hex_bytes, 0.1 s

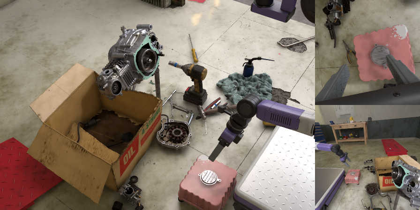R 197 1175 852, -38 92 -9, 48 28 83, 75. Camera 1481, -2 72 69, 100 3 0

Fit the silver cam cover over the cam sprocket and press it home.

7DC822879800800800517
